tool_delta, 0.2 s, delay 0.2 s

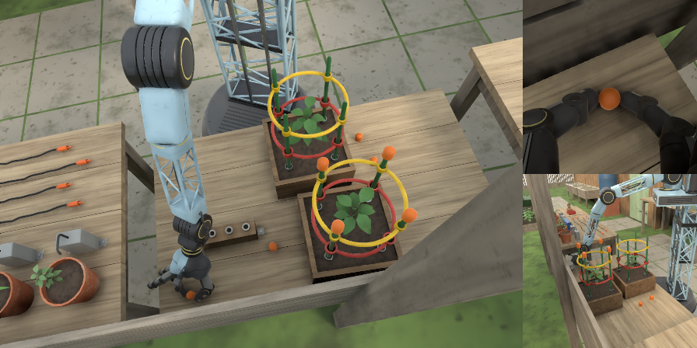R -348 1134 124, -21 79 -58, -95 -1 32, 24, tips 0 -25 176, 30 122 159, 0 22 178, -30 121 160. Base. Camera 1158, -10 90 42, 99 11 0

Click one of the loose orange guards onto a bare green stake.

R500500500500500500480t500521491i500495505m500468484r500496504 B500500500
